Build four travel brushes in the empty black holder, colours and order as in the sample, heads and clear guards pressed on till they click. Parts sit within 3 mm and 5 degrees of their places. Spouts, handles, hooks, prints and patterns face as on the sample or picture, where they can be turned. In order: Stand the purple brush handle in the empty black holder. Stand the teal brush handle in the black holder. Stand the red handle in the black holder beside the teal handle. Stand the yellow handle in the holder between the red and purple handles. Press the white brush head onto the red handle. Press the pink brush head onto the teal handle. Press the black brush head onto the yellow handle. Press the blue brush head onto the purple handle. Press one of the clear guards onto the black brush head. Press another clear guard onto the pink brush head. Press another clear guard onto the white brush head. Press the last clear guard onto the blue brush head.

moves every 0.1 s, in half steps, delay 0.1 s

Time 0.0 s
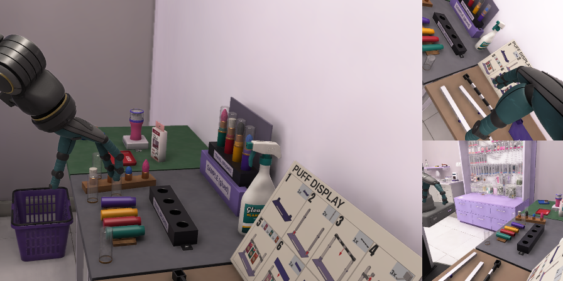C519 R454583438500600500581500558081t513490603i518589604m503590605e360518434

hold
B501502499
B504508496
R501500502 B509517493
B514527489
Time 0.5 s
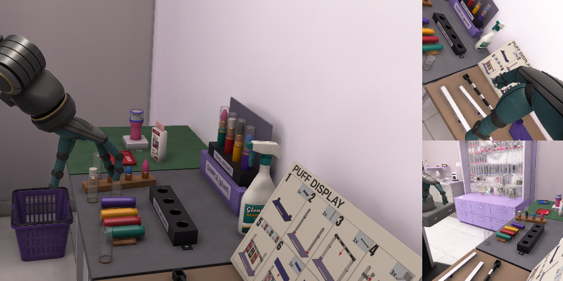C519 R454583440500600500582500557081t513490603i518589604m503590605e359518437

B518536486
B521543482
B525549479
B528555476
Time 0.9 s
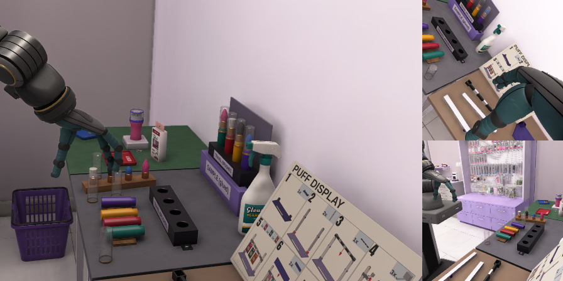C519 R451583452500600500585500553081t513490603i518589604m503590605e357518454

B531560475
B533563473
B535565472
B535567472
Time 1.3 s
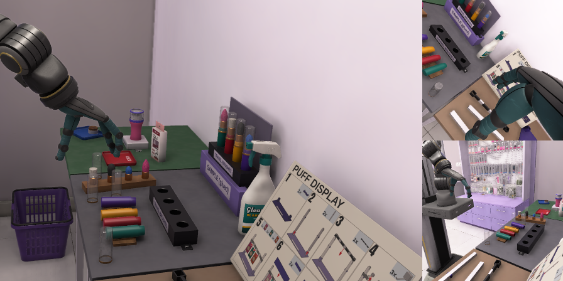C519 R449583471500600500588500547081t513490603i518589604m503590605e355518480

B534567472
B533565472
B532562473
B530558476
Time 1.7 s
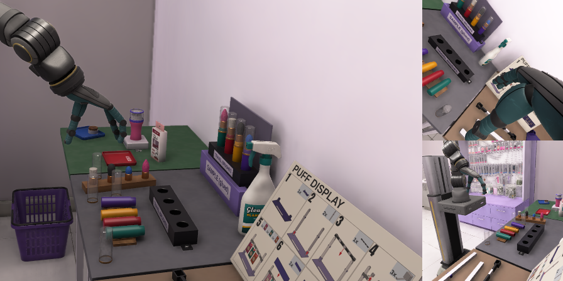C519 R448583492500600500592500540081t513490603i518589604m503590605e354518507

B528553478
B524546480
B520539483
B516532487
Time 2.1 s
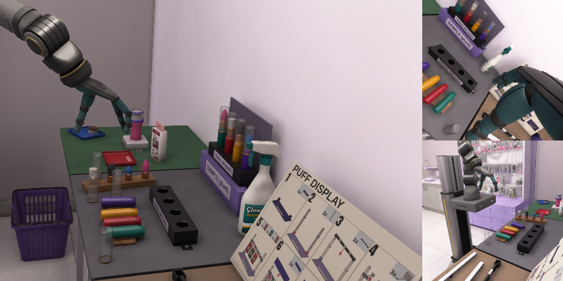C519 R448583507500600500594500535081t513490603i518589604m503590605e356518527

B512523490
B507514494
hold
hold
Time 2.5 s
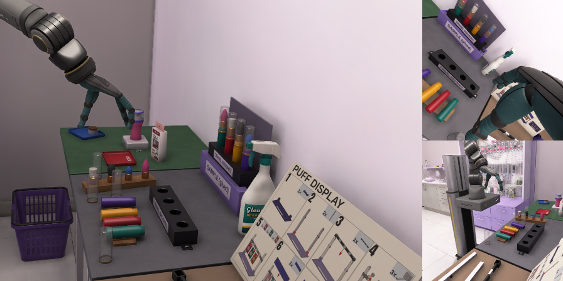C519 R448583512500600500594500533081t513490603i518589604m503590605e357518534

hold
hold
hold
R514512510500504500500t500504501i500497501m500496500
R531524518498508501500t500509501i500491501m500491500
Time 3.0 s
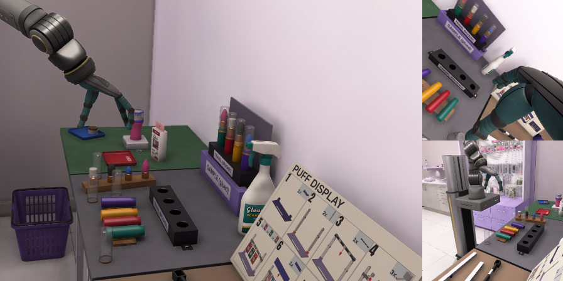C519 R448583511500600500594500533081t513490603i518589604m503589605e357518534

R560538528497514502500t500511501i500489501m500488500
R591546535495520503500t500513500i500488500m500488500
R616552540495524503500t500511500i500490500m500488500
R629554546494528502500t500511500i500489500m500488500
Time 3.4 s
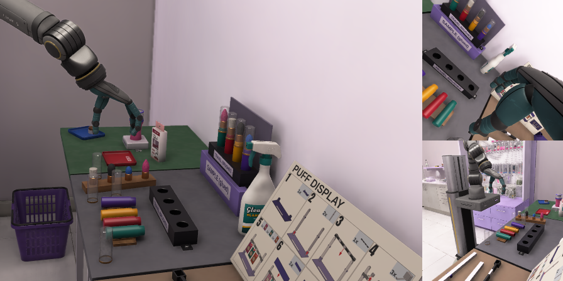C519 R457588515498600499597502526059t513504605i518575606m503576605e364521531

R634558554494530502500i500489500m500489500
R628562563494532502500t500505500i500496500m500495500
R606574580492536503500t500504500i500496500m500496500
R576586594489542502500t500503500
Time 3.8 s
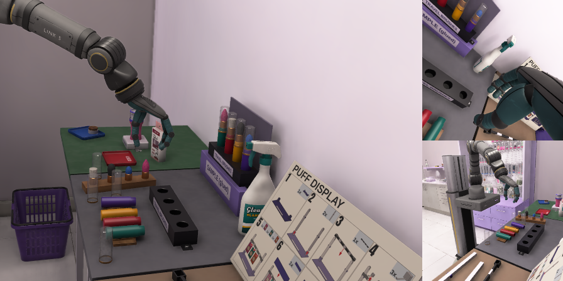C519 R477597523496600496599505510040t513512605i518565606m503565605e381530534

R546592606488546503500t500499500i500499500m500499500
R522594609488550503500t500504499i500496499m500498499
R502588603488552503500t500502500i500499500m500499500
R488582593489552505500t500504500i500497500m500499500
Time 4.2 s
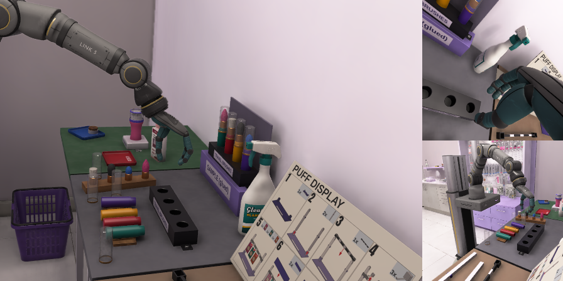C519 R484612538491599492599507486034t513515604i518562605m504562605e389536550

R474572578489552505500t500501500i500501500m500501500
R467564566489552505500
R456556554488552503500t500499500
R451550546487554506500
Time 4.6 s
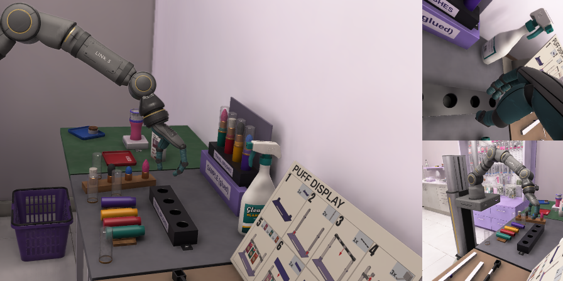C519 R481623550486599490591509459033t513517604i518562605m504563605e391542565

R446542534487554506500
R445536526487554506500
R443532518489552505500
R443528511489552505500
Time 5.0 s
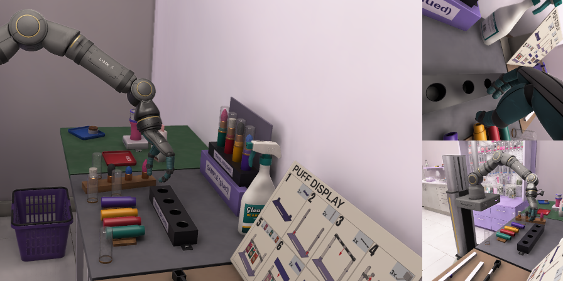C519 R472630556480597488575507435034t513516604i518562605m503563605e390547575

R441524504490552506500
R442522499490552506500
R443520496490552506500
R446520494490552506500
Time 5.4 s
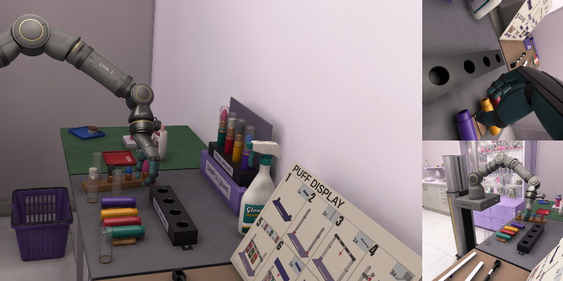C519 R463634557474596489554505416034t513516604i518562605m503563605e389551579

R452520492490550506500
R460518490490546506500
R469516492492536505500
R479512492493526504500
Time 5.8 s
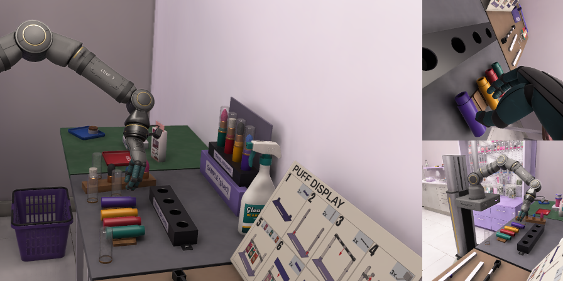C519 R456637556469595491531501405034t513516604i518562605m503563605e390555580

R485508495497516502500
hold
hold
hold
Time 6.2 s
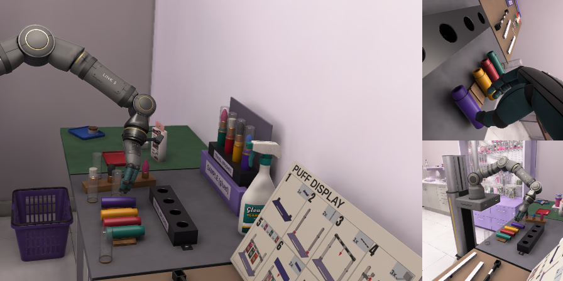C519 R453638555467594492522500402034t513516604i518562605m503563605e391556581

hold
R500516500
R500534500501500502500
R500552500
R500558500
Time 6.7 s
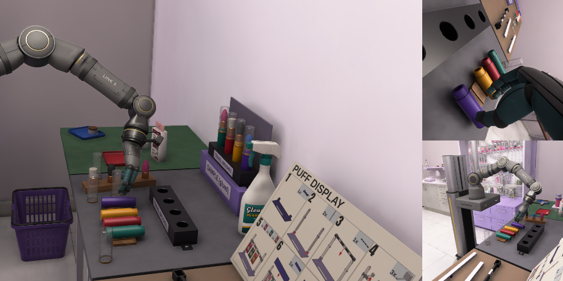C519 R453641555467594493522500402034t513516604i518562605m503563605e392559581

R500548500
R500534500
R500520500
hold
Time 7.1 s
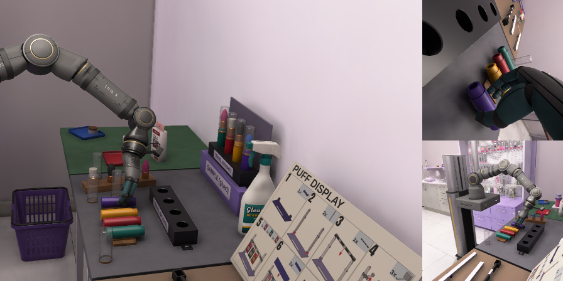C519 R453648555466594493521500402034t513516604i518562605m503563605e394563581

hold
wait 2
Rt500503500i500498500m500498500
Rt500505500i500495500m500496500
Rt500505500m500496500
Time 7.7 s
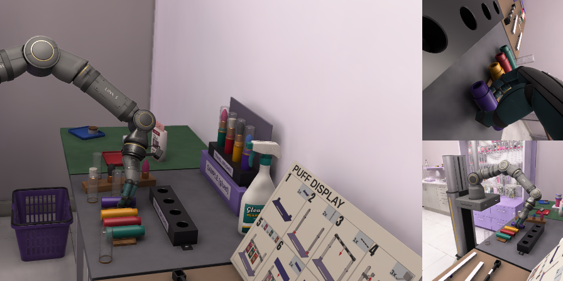C519 R453649556466594493521500402032t513517604i518561605m504562605e394563581

Rt500504500i500495500m500496500
Rt500499500i500499500m500496500
Ri500501500m500496500
Rt500504499i500498499m500501500
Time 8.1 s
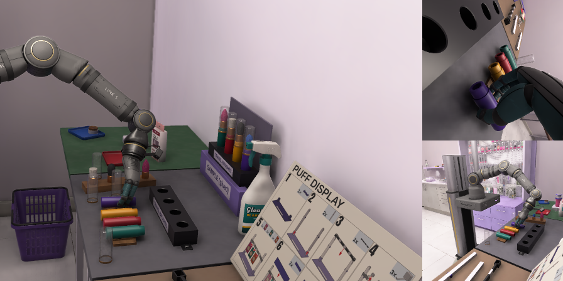C519 R453649555466594493521500402026t513519605i518558605m504558605e394563581

Rt500509498i500495499m500501500
Rt501513497i500492498m500499499
Rm500497499
R499498498t501510498m500496499
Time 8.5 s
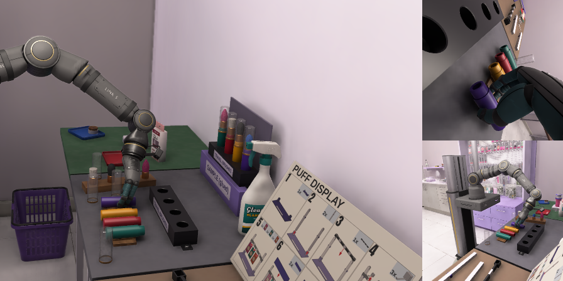C519 R453649556466594493521500402024t513522604i518557605m503558605e394563581

R501486497501500497500
R501474497503498493500
R503464493509494485500
R507460488515490476500
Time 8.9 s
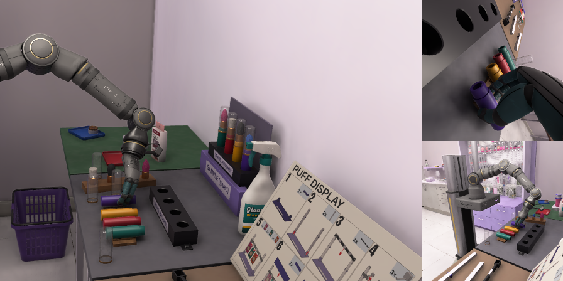C519 R453646555469595494522501403024t513521604i518557605m503558605e392560581

R513458482522486467500
R518460476523486462500
R525462472526484459500
R529464467525484458500
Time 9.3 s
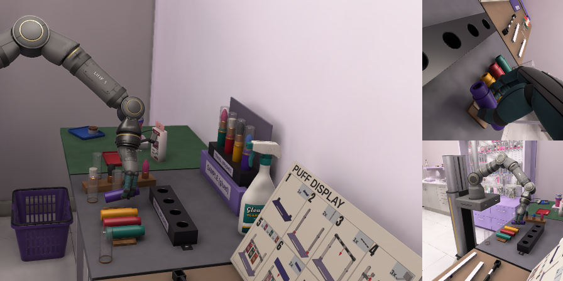C519 R456640553487599503530507405024t513521604i518557605m503558605e387548580

R532466465525484458500
R536468463525484458500
R539470461525484458500
R540472458526484459500
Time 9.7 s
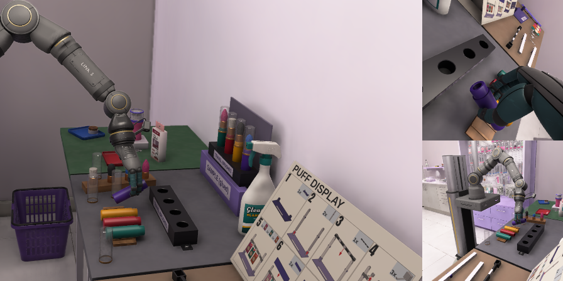C519 R462636548508598517541512409024t513521604i518557605m503558605e384540574

R541472457528484458500
R543474456527484457500
R546476454527484457500
R548478453525486458500
